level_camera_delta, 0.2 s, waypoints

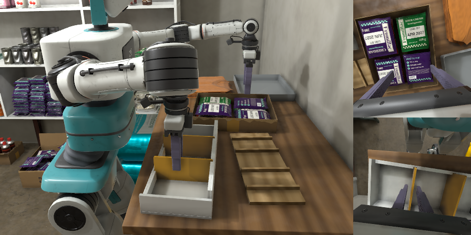R -11 490 775, 0 100 0, 15 0 99, 30. L 299 430 1292, -1 100 -1, 17 1 99, 125. Base. Camera 560, -1 40 91, 100 3 0

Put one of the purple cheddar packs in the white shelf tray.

R500500500500500499500 L513524523501498499500 B500500500
